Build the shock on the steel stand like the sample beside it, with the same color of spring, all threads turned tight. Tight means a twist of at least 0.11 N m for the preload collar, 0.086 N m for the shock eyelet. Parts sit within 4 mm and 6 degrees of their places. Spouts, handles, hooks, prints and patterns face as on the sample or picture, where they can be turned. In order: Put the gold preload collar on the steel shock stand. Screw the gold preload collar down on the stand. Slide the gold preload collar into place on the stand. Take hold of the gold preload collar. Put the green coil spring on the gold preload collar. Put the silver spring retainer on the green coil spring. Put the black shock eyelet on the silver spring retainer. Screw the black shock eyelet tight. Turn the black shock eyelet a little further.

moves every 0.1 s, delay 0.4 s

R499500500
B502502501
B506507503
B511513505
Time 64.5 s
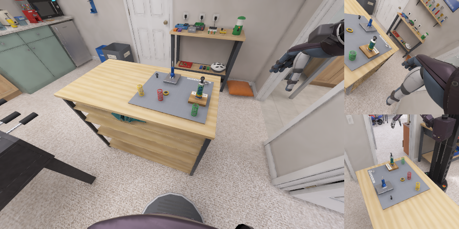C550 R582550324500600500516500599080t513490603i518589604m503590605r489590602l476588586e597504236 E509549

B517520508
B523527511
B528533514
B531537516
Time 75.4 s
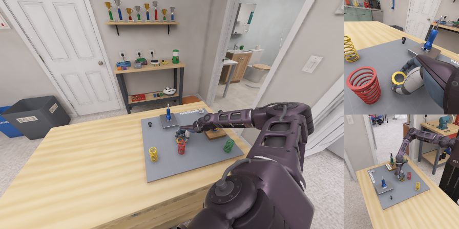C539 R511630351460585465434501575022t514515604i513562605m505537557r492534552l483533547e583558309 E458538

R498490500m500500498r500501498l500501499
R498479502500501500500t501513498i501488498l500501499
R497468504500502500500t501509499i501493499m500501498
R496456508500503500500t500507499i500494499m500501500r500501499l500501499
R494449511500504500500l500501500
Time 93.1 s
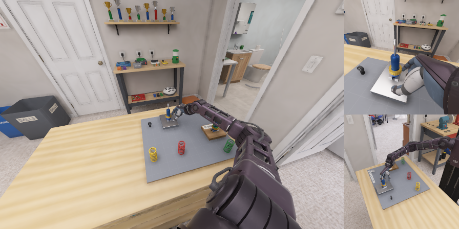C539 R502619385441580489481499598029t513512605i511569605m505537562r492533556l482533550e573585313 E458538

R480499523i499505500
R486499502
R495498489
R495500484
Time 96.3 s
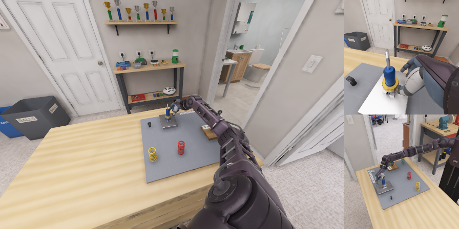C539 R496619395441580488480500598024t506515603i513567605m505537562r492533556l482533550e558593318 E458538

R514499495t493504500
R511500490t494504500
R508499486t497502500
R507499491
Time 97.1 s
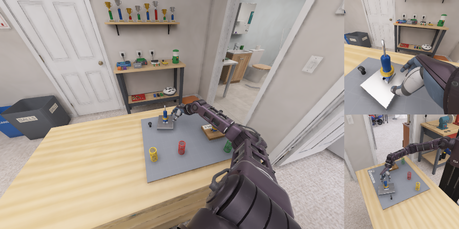C539 R502619385441580488480500598028t513511604i513567605m505537562r492533556l482533550e571590312 E458538

R481499530
R483499510
R493499494
R498499485
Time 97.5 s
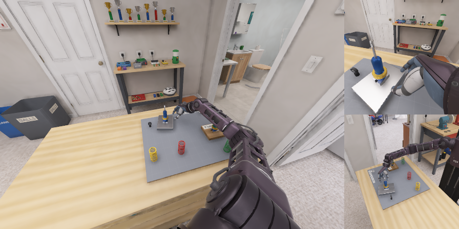C539 R504619396440579488480500598028t513511604i513567605m505537562r492533556l482533550e559592319 E458538

R496499484
R491499484
R490499483
R492499483
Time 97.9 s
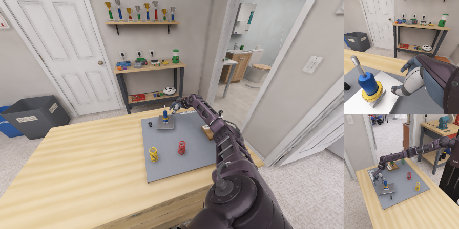C539 R499619400441580488480500598028t513511604i513567605m505537562r492533556l482533550e557592320 E458538

hold
hold
R500500499
hold
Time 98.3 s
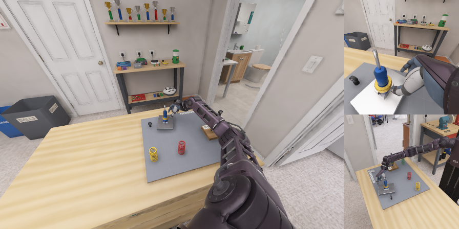C539 R496619394441580489481500598028t513511604i513567605m505537562r492533556l482533550e561593317 E458538

R499500499500499500500
R497499497500496499500
R494499495500491498500
R491499493501488497500
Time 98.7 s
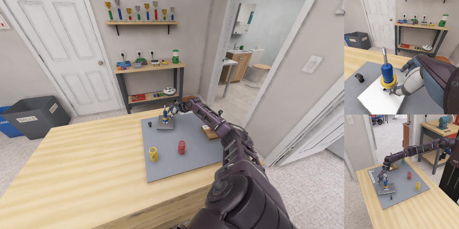C539 R496619392441580488480500598028t513511604i513567605m505537562r492533556l482533550e562593317 E458538

R490499493501487498500
R490499493501487498500
R492500494501488498500
R494500495501492498500
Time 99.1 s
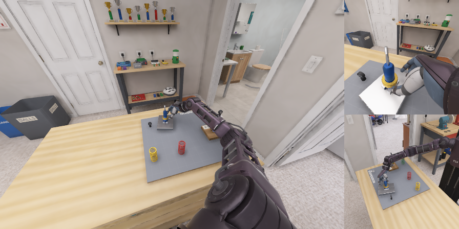C539 R494619391443581484473500596028t513511604i513567605m505537562r492533556l482533550e559593318 E458538

R497499497
hold
R500499499t500505500i500495500
hold
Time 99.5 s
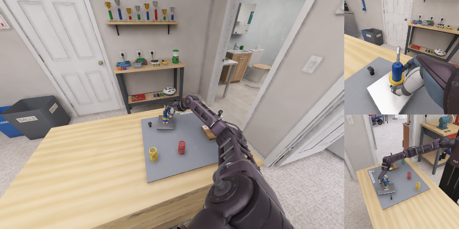C539 R491619389449583476457500590028t513511604i513567605m505537562r492533556l482533550e556593320 E458538

Ri500495500
Rt500499500i500499500
Rt500506499i501493499m500500499r500500499
Rt501514497i502486497m500500497r500500497l500500498
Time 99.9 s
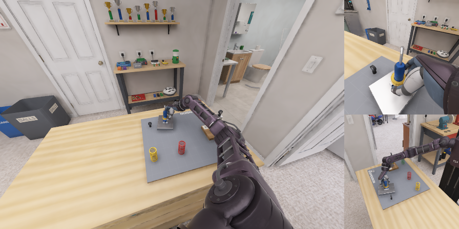C539 R491619388450583475456500590025t513513604i513565605m505537562r492533556l482533550e556593320 E458538

Rt501520495i502480495l501500498
R500499498500505500500t501519496m500500497
R500499498500511500500t501519496i502481495m500500497r500500498l501501498
R501499497500515500500r500500498
R501499497500518500500m500500497r500500498l500500498
R500500497500519500500r500500498l500500498
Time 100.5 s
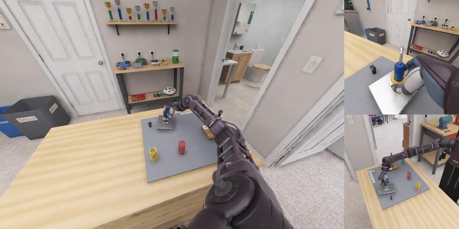C539 R491619388449583476458500591020t513516604i512562605m505537559r492533553l482533548e556593320 E458538

R500500497500520500500
R500500497500520500500t506518496m500500498r500500498l500500498
R500500497500520500500
R500500497500520500500e500505497
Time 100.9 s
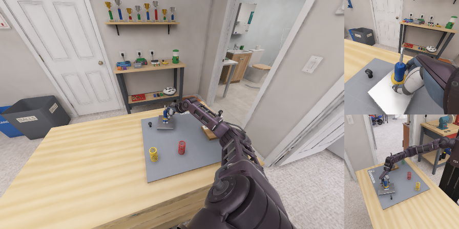C539 R491619388446583488479500598020t510517604i513562605m505537556r492533551l482534545e561593318 E458538

R500500497500520500500t508518496m500501499r500501499l500501499
R500500497501520500500
R499500497501520500500
R497500498500519501500t510517496i502481495r500501499
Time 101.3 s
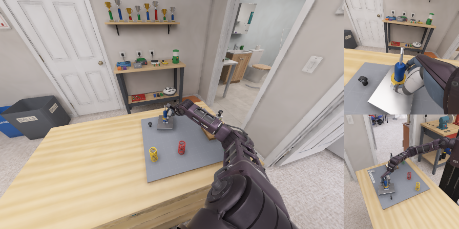C539 R491619388444583503506501600019t508518604i514563605m505537554r492533549l482534544e562595316 E458538

R496500498500516501500
R496500499500511500500
hold
Rt514517496i501481495r500501499
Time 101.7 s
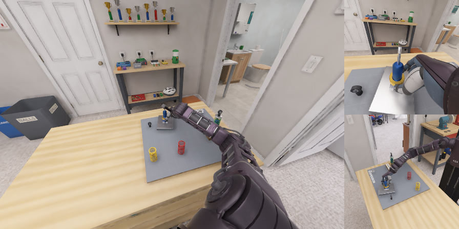C539 R491619388447583517531500595019t508518603i513561605m505538553r492534548l482535543e559599315 E458538

hold
hold
R495500501500499500500t508509499i500489498
R493501501500496501500t501501500i501499500
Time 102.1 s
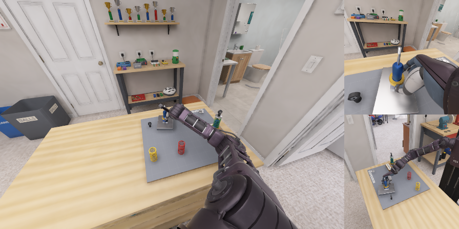C539 R491619387449583522540500592018t507519603i513562605m505538553r492535547l482535543e556600316 E458538

R492501502500493501500t499498500i501503500
R493502502500490500500t501496500i502504500
R495501502500487500500t503493501i501506500m500500502r500499501l500500501
R498500502500484500500t506493501i500506500m500499505r500498505l500499503
R501499501500485500500i499503500m500499506r500499504
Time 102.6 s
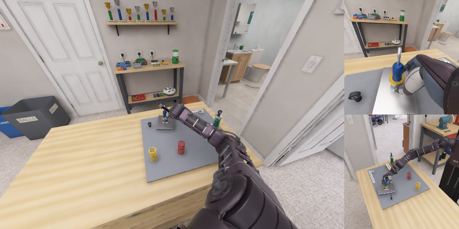C539 R490619388448583520535500594021t506517603i513564605m505538553r492536547l482535543e557600316 E458538

R501499500500487500500t503498500m500499506l501499504
Rt502500500m500500504r500501503l500500503
R499499499500497500500m500500503r500500503
R499499499r499500503
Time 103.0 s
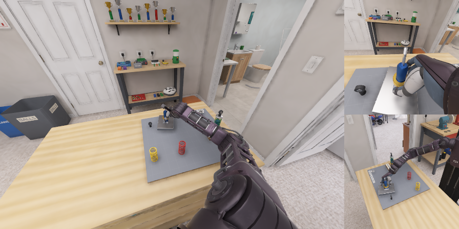C539 R490619388445583509517500599031t511509604i513570605m505537558r492534550l482534545e560597316 E458538

Rr500499503l501499502
Rr500500502
R500498499r500500501
R500493499e502492500
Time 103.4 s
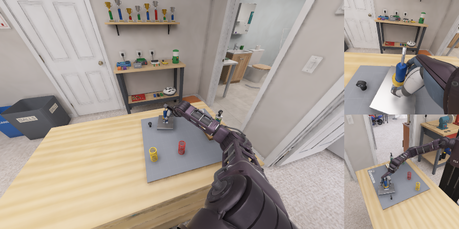C539 R490619388445583505510500600031t512509604i513570605m505536562r492534554l482534548e561596316 E458538

R499486499e502485500
R499479499e501479500
R499474499e501477500
R500472499e501476500
R500473499e501476500
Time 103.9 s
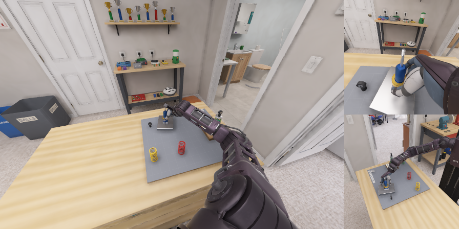C539 R490619388445583505510500600031t512509604i513570605m505536562r492534556l482533550e561595316 E458538

R500476499e501477500
R499479499e500479500
R499479499e500479500
R499478499e500478500
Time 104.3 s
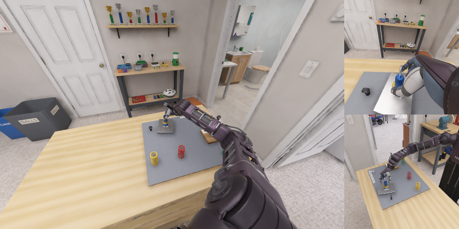C539 R490617388444583505510500600031t512509604i513570605m505536562r492534556l482533550e561594317 E458538

R500478499e501478499
R500477499e501478499
R500477499e501478500
R499479499e501479500
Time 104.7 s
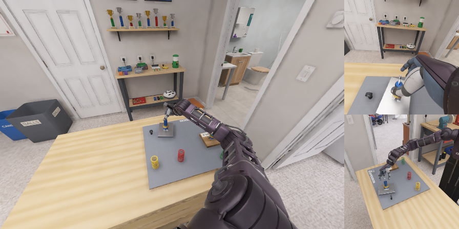C539 R490617388445583505510500600031t512509604i513570605m505536562r492534556l482533550e561594317 E458538

R499480499e500480499
R499481499e500479499
R499484499e500480498
R500490499
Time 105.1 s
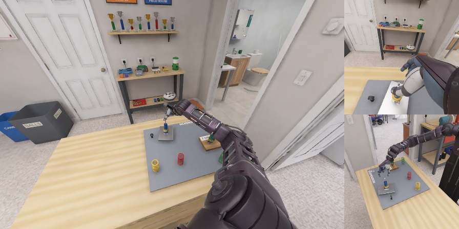C539 R490617388445583505510500600031t512509604i513570605m505536562r492534556l482533550e561594317 E458538

hold
hold
R499499499
hold
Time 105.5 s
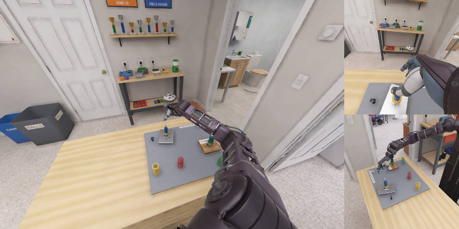C539 R490619388445583505510500600031t512509604i513570605m505536562r492534556l482533550e561595316 E458538

hold
B499499503
B497496514
B494492528
B491489542
